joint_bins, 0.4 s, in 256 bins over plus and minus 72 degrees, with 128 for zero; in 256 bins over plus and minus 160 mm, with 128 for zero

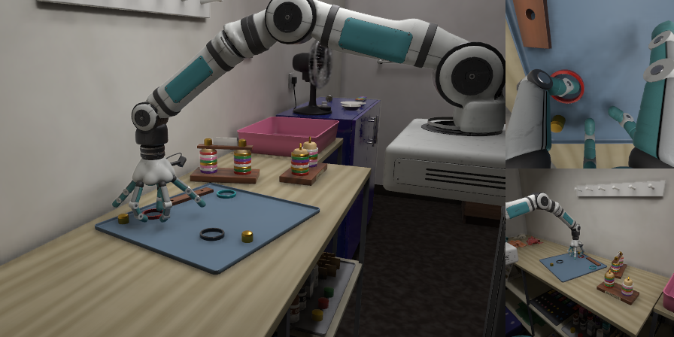R joints -9 66 61 0 52 -107, 738 109 25, 0 0 -100, -44 90 0, 62, tips 0 -39 140, 113 -37 129, 23 32 141, -23 31 141, -113 -36 129. Torso joints 741. Base. Camera 36 965 443, 43 -86 -27, -89 -45 0

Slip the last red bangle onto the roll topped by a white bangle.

131 133 116 127 135 125 100 128 128 128 128 128 128 128 128 128 128 128 128 128 128 128 128 128 128 128
